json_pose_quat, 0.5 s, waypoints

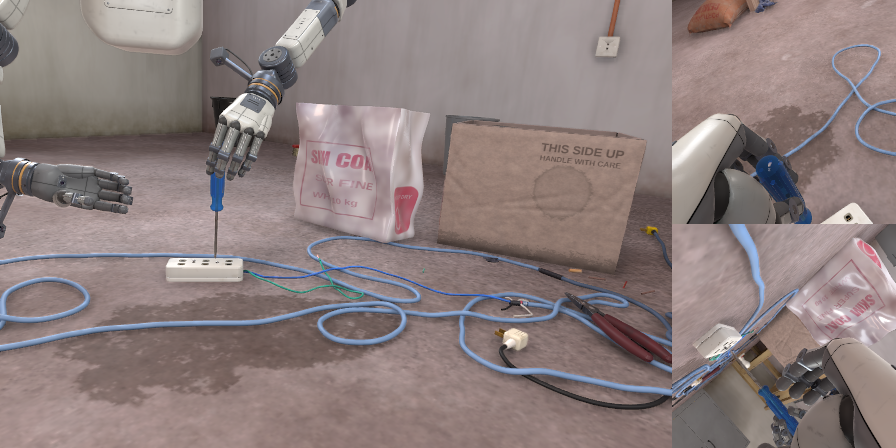R 391 -26 122, 74 67 3, -64 72 -28, 50, tips 15 14 124, 21 79 125, 4 79 125, -12 80 122, -27 82 109. L 438 158 199, -1 -36 -93, -97 24 -8, 11, tips 15 -34 123, 20 -59 126, 4 -61 124, -13 -52 122, -28 -55 109. Camera 1246 157 329, -93 25 -26, 24 97 7
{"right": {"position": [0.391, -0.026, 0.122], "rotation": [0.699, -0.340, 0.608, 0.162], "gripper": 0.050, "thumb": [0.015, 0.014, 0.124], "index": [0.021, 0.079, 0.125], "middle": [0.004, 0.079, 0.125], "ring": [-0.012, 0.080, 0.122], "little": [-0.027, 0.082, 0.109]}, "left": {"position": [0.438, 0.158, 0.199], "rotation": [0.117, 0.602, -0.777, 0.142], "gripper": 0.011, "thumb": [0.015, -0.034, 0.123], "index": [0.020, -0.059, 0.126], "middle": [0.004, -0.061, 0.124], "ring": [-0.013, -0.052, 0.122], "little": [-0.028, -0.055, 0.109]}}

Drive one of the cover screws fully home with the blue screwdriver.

{"right": {"rotation": [0.697, -0.337, 0.611, 0.163], "thumb": [0.015, 0.014, 0.125], "middle": [0.004, 0.080, 0.125]}, "left": {"position": [0.436, 0.163, 0.198], "rotation": [0.032, 0.903, -0.392, 0.173], "gripper": 0.001, "thumb": [0.016, -0.062, 0.110], "index": [0.020, -0.042, 0.119], "middle": [0.005, -0.044, 0.116], "little": [-0.028, -0.056, 0.109]}}
